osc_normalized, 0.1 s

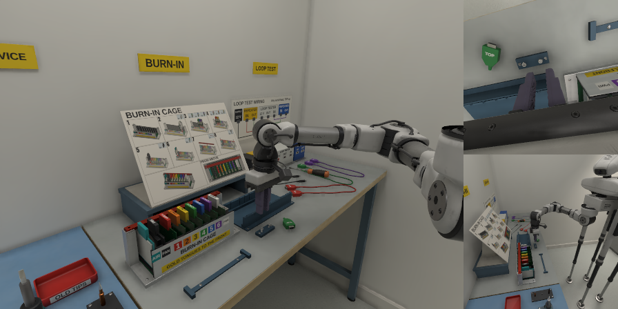R 664 -50 949, 0 0 -100, 2 100 0, 17. Base. Camera 272 482 1311, 67 -68 -29, -71 -70 1

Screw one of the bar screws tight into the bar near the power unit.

[0.000, 0.001, -0.055, 0.001, -0.001, 0.004, 0.69, 0.000, 0.000, 0.000]
